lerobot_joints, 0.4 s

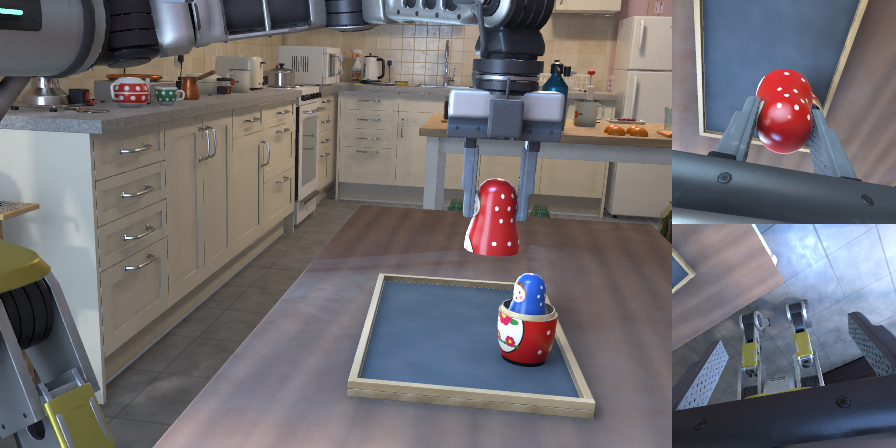R joints 131 32 -101 98 -54 97 -115, 387 -113 1149, 0 0 -100, 0 -100 0, 110. L joints 104 49 -107 83 -80 86 -38, 507 296 957, -1 0 -100, 94 33 -1, 43. Torso joints 385. Base. Camera 714 -420 1104, -47 85 -23, 87 49 3
{"right_j1.pos": 131.4, "right_j2.pos": 31.9, "right_j3.pos": -101.1, "right_j4.pos": 97.6, "right_j5.pos": -54.0, "right_j6.pos": 97.1, "right_j7.pos": -115.5, "right_grip.pos": 100, "left_j1.pos": 104.3, "left_j2.pos": 48.8, "left_j3.pos": -106.9, "left_j4.pos": 82.9, "left_j5.pos": -79.6, "left_j6.pos": 85.6, "left_j7.pos": -38.5, "left_grip.pos": 39, "t1.pos": 385.2, "forward.pos": 0.0, "left.pos": 0.0, "turn_left.pos": 0.0}

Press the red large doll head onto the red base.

{"right_j1.pos": 131.4, "right_j2.pos": 31.9, "right_j3.pos": -101.0, "right_j4.pos": 97.7, "right_j5.pos": -54.0, "right_j6.pos": 97.1, "right_j7.pos": -115.5, "right_grip.pos": 100, "left_j1.pos": 102.2, "left_j2.pos": 37.2, "left_j3.pos": -106.3, "left_j4.pos": 67.4, "left_j5.pos": -77.7, "left_j6.pos": 85.9, "left_j7.pos": -17.7, "left_grip.pos": 31, "t1.pos": 385.3, "forward.pos": 0.0, "left.pos": 0.0, "turn_left.pos": 0.0}
